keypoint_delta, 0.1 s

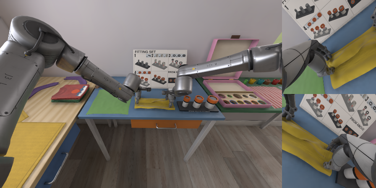R 188 479 514, 0 100 0, 5 0 100, 43, tips 14 21 134, 26 82 135, 7 77 135, -11 43 71. L -21 479 547, 0 100 0, -6 0 -100, 35, tips 14 -22 133, 25 -74 135, 7 -73 135, -11 -43 71. Base. Head 0 38. Camera 1255, 0 62 79, 100 0 0

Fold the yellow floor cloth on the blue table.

R501500502499500492499500506t499497500i500505500m500504500r500500500 L501501501498500482500500520t499508500i500485500m500491500r500500500 B500500500
